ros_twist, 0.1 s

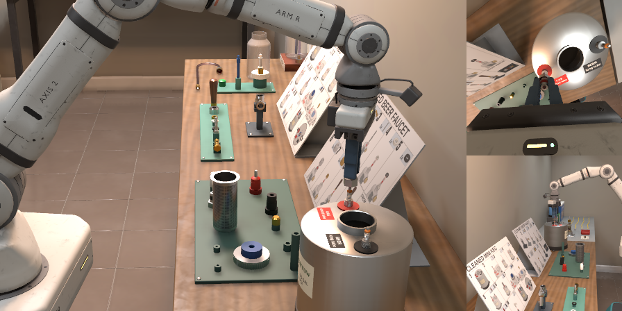R 649 132 1063, 0 -1 -100, -25 -97 1, 14. Camera 546 -947 1556, -8 91 -40, 100 10 1

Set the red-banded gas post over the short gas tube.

twist: {linear: {x: -0.004, y: -0.001, z: -0.017}, angular: {x: 0.00, y: 0.00, z: 0.00}}
gripper: {position: 0.009}
